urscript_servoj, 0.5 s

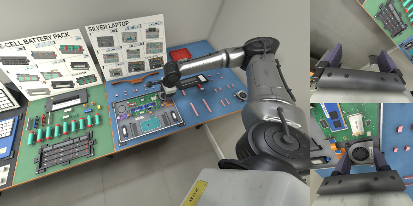R joints 73 74 -95 119 79 -69 -14, 401 -361 30, 2 11 -99, 86 -50 -4, 60. L joints 125 60 -112 93 107 -98 31, 511 403 334, 0 0 -100, 0 -100 0, 94. Torso joints 301. Base. Head -48 62. Camera 203 -48 611, 31 -35 -88, -74 -67 0
servoj([1.2825, 1.2984, -1.6602, 2.0832, 1.3793, -1.2013, -0.2367]) # right
rq_move(93) # right
servoj([2.1819, 1.0449, -1.9511, 1.6253, 1.8751, -1.7115, 0.5447]) # left
rq_move(0) # left
set_torso([0.301])
set_base([0.000, 0.000, 0.0000])
set_head([-0.8376, 1.0812])

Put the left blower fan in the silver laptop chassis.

servoj([1.2829, 1.2919, -1.6635, 2.0875, 1.3592, -1.2152, -0.2114]) # right
rq_move(52) # right
set_base([0.000, 0.000, 0.0001])
set_head([-0.8365, 1.0810])
